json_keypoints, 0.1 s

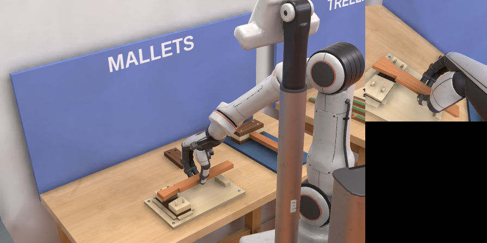R 468 226 84, 0 -1 -100, 93 37 0, 27, tips 21 42 176, 33 90 178, 9 90 178, -15 60 80, -31 59 72. Base. Camera -842 553 973, 87 -19 -45, -24 -97 -6
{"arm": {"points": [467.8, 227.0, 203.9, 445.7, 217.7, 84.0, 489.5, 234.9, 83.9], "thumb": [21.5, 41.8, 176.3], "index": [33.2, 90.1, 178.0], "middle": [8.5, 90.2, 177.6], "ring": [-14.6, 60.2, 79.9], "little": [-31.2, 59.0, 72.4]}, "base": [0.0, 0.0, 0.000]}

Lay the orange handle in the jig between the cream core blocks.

{"arm": {"points": [467.3, 225.3, 201.4, 452.1, 218.8, 81.4, 482.2, 230.6, 81.3], "thumb": [24.4, 67.7, 168.0], "index": [31.4, 77.0, 174.0], "middle": [8.0, 78.4, 172.8], "ring": [-14.9, 60.6, 79.8], "little": [-30.6, 59.0, 72.2]}, "base": [0.0, 0.1, 0.000]}
